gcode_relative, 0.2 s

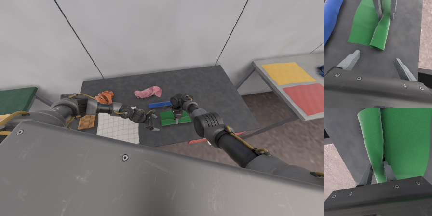R 473 -23 826, -32 -12 -94, 88 33 -34, 31. L 415 121 844, 22 -53 -82, -93 -38 0, 100. Base. Head 12 60. Camera 116 14 1622, 49 10 -87, 21 -98 0

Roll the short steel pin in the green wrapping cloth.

T1 G91 G1 X0.2 Y0.2 Z0.3 A0.5 B-2.4 C0.0 S49.1
